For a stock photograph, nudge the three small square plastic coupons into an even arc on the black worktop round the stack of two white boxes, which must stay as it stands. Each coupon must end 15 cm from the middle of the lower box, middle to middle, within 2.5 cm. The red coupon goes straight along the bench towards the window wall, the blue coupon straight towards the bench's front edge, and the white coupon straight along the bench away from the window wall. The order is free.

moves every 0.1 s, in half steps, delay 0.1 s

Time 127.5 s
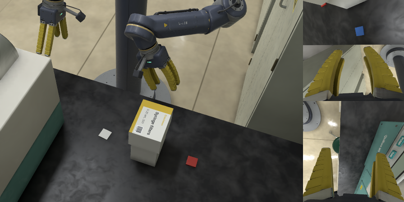C553 R428734489489596474476472407110e350674522 L529744465539590481417543536072e584697512

L513460533508500507538e539422484
L503478518
L501494505
hold
hold
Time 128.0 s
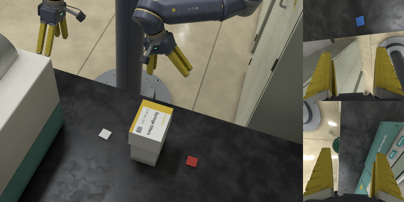C553 R428734489489596474476472407110e350674522 L530739469536592484416540538110e589687510

hold
hold
hold
hold
hold
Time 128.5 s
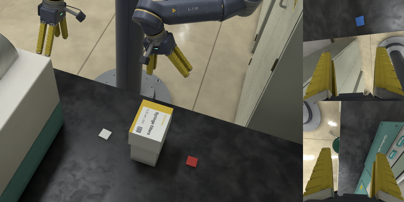C553 R428734489489596474476472407110e350674522 L530739469536592484416540538110e589687510

hold
hold
hold
hold
hold
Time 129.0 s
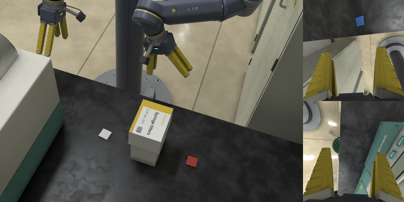C553 R428734489489596474476472407110e350674522 L530739469536592484416540538110e589687510

done
